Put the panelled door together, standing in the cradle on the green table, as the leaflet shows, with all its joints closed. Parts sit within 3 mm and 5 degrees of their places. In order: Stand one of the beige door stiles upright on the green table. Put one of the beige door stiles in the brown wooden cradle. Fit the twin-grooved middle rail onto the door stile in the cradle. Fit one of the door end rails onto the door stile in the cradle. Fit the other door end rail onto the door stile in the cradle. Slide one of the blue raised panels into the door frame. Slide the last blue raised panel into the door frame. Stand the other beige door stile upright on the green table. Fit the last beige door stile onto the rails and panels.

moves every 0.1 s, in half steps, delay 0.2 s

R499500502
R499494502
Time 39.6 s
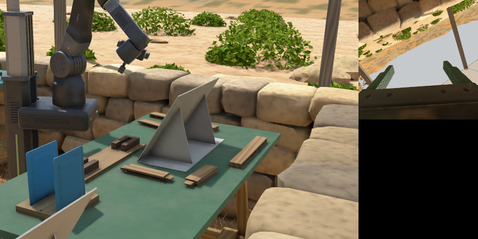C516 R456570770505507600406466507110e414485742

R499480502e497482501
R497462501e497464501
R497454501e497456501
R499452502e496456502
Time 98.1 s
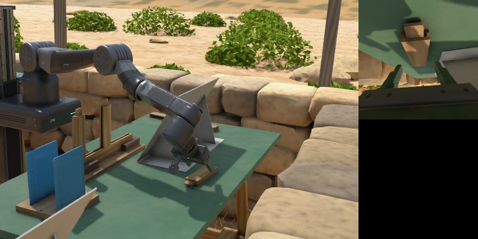C516 R525647616537568563414500551072e448564641

R498516503
R499504502
hold
hold
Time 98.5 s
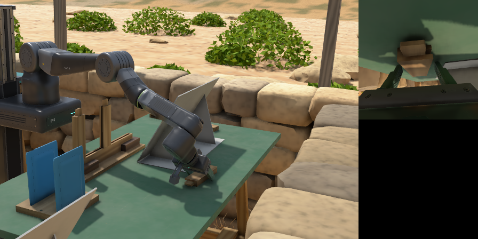C516 R525653617537568563414500551072e448568642

hold
hold
R496496502
hold
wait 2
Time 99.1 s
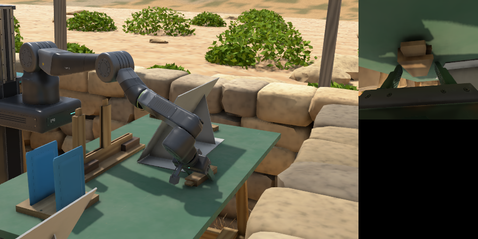C516 R525653617537568563414500551072e448567642

R499498502500500500460
R499498502500500500460
R499498502500500500460
hold
hold
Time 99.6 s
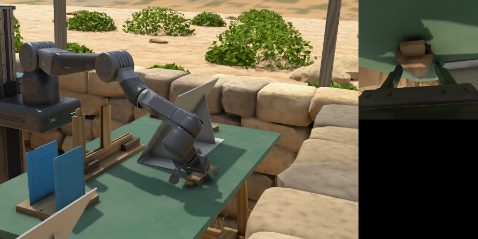C516 R525653617537568563414500551072e448568642

R498498503498500499460
R498498503498500499490
R498498503500500500490
R497488501500500500490
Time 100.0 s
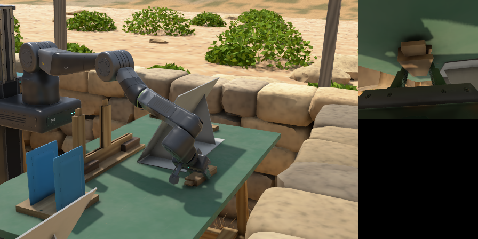C516 R525653617537568563414500551045e448567642

R496468500497500501500
R476452489489498498500
R448448470478496494500
R424442459468492491500
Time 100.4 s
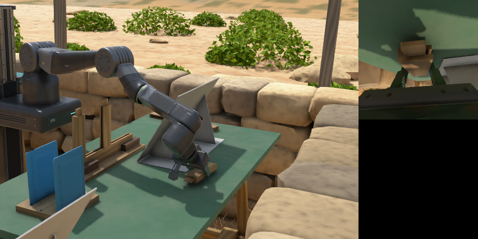C516 R523648616537570561414502550045e447559642

R412438456464486491500
R411430463461480491500
R414422469463474492500
R421412485466468492500
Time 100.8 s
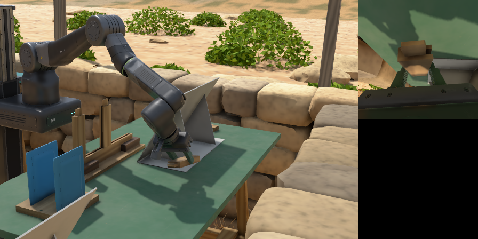C516 R505635606538581545410521539045e438532642

R428406500466464492500
R435402516467458490500
R442402533469454489500
R450406552469452487500
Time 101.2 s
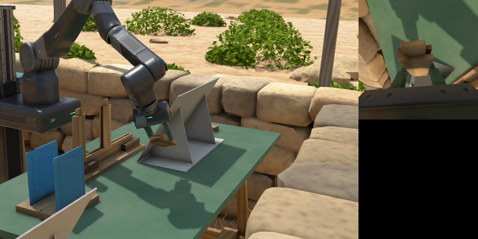C516 R489615605534588532406534506045e426508650

R457414570469450487500
R460428585468452484500
R465446597469456482500
R465464605467460481500
